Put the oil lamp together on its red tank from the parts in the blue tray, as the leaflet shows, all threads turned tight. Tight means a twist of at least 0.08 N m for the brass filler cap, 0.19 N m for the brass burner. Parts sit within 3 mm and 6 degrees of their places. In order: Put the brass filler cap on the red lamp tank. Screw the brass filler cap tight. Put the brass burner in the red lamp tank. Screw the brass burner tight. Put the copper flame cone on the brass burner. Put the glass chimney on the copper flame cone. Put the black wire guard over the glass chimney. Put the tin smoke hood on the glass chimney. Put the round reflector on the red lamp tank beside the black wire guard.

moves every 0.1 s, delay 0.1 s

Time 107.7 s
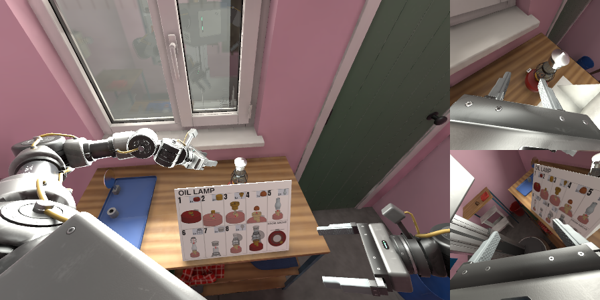C544 R555611282417553516533524591110e646592221 L481638381553566553571499430043e381580326

L441505506501488500500
L441505504500488500500
L440505503500488500500
L440505502501487500500
L441506500501487500500
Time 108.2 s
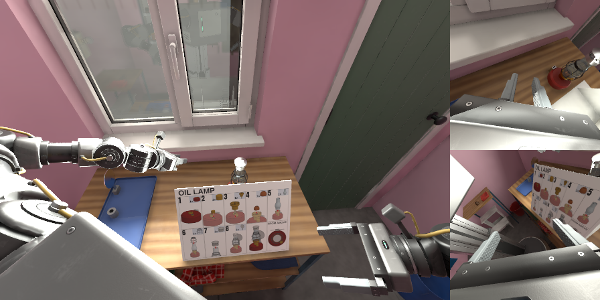C544 R555611282417553516533524591110e646592221 L450640383540566564585500447030e369563315

L441507498501488500500
L441507496501488500500
L442508495501487500500
L442510494500487500500
L443512493500488500500
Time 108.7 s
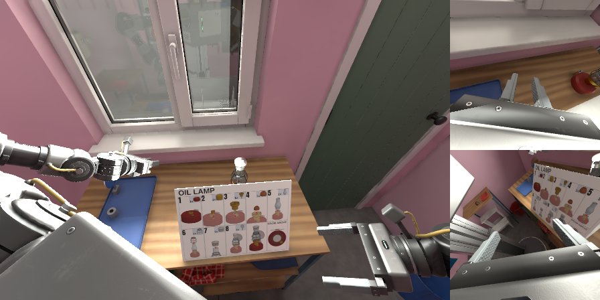C544 R555611282417553516533524591110e646592221 L422643382527565572594500465030e365551311

L442514491501488500500
L443515490501487500500
L444516489501487500500
L446518488501488500500
L447521486501488500500
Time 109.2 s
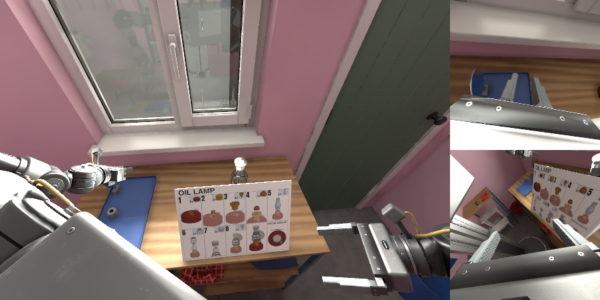C544 R555611282417553516533524591110e646592221 L393650378511564576599500487030e365548310

L449521486501488501500
L458519487500490501500
L467516490500492501500
L478512493500494500500
L486508495501496500500
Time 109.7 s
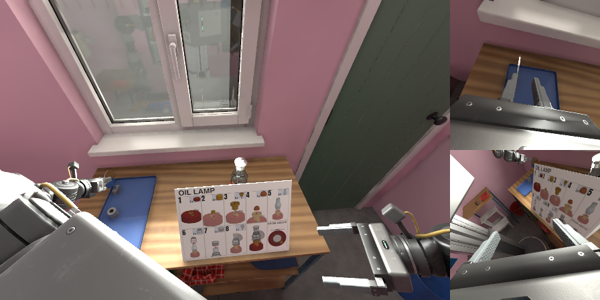C544 R555611282417553516533524591110e646592221 L369660371496563577600500505030e365554309

hold
hold
L500499500
hold
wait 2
L500502503
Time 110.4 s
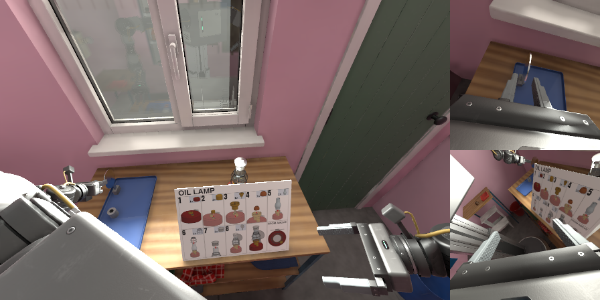C544 R555611282417553516533524591110e646592221 L366662370494563578600500508030e364556309

L500505507
L499511513
L498515518499499500500
L498518520
L498516521
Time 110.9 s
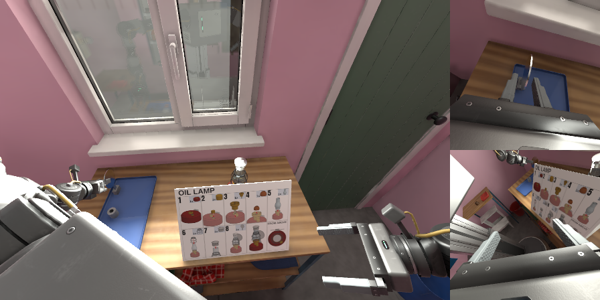C544 R555611282417553516533524591110e646592221 L365667376493563577600500509030e365561309

L499513515
L499507509
L500503504
hold
hold
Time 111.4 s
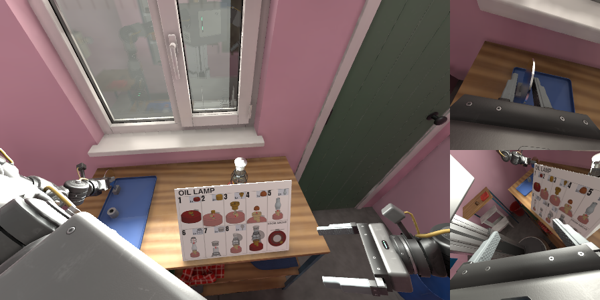C544 R555611282417553516533524591110e646592221 L365672382493563577600500509030e366567310

L500500499500500500470
hold
hold
L500499500
hold
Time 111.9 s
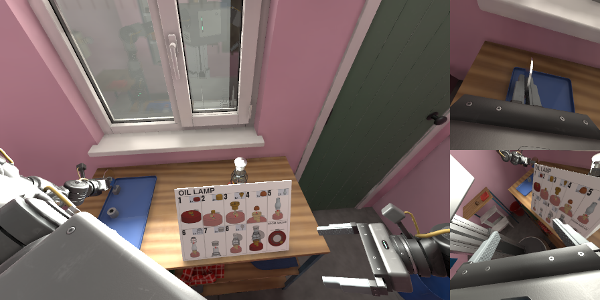C544 R555611282417553516533524591110e646592221 L365672381493563577600500509003e366568310

hold
L500500500
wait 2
L500494500
L500486500
L501474500
L503465501500501500500
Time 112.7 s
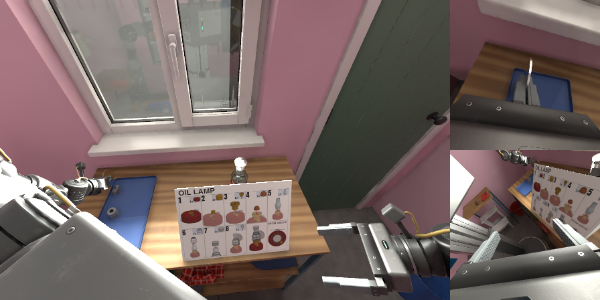C544 R555611282417553516533524591110e646592221 L365670382493563577600500509002e366565310

L512467504500504500500
L524475509500507500500
L538487514500512500500
L549495518500515500500
L557500519500517500500
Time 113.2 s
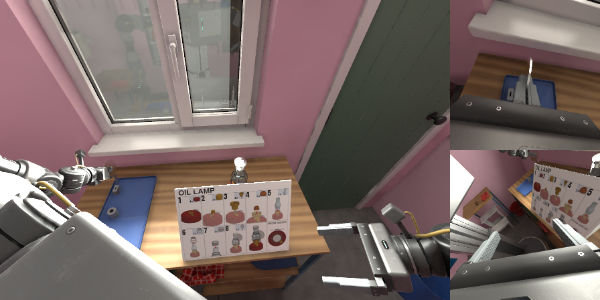C544 R555611283417553516533524591110e646592222 L373656385500563577600500500002e365553310

L558500518500517500500
L561499516500518499500
L561498515500518499500
L560499513500517500500
L559499512500517500500
